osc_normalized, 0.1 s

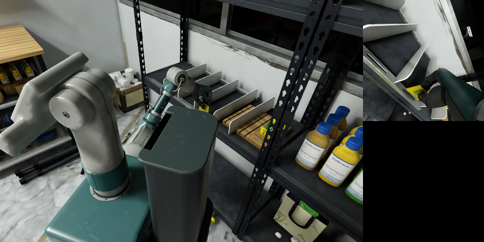R 5 -661 731, -35 9 -93, -50 -86 11, 0, tips 15 40 124, 24 53 126, 7 54 125, -10 43 56, -22 42 51. Base. Camera -159 205 1360, 23 -73 -64, -95 -32 1

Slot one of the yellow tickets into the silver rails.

[-0.005, 0.000, -0.009, -0.017, -0.030, -0.007, 1.00, 0.000, 0.000, 0.000, 0.000, 0.000, 0.000, 0.000, 0.000, 0.000, 0.000, 0.000, 0.000, 0.000, 0.000, 0.000, 0.000, 0.000, 0.000]
